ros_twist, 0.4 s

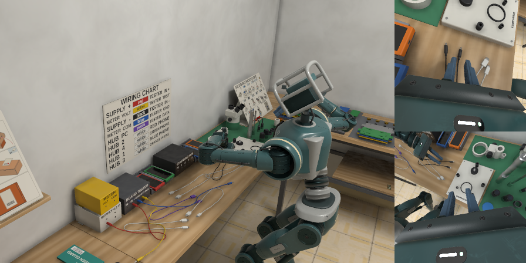R 292 -390 259, 54 39 -74, 59 -81 -1, 26. L 456 -132 58, 4 -66 -75, -100 -7 1, 20. Base. Camera -373 1606 1087, 46 -78 -43, -85 -53 4

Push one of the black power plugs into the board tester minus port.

right_twist: {linear: {x: 0.000, y: 0.000, z: 0.000}, angular: {x: 0.00, y: 0.00, z: 0.00}}
right_gripper: {position: 0.026}
left_twist: {linear: {x: 0.006, y: -0.071, z: -0.060}, angular: {x: 0.01, y: -0.02, z: -0.02}}
left_gripper: {position: 0.020}
cmd_vel: {linear: {x: 0.000, y: 0.000}, angular: {z: 0.000}}
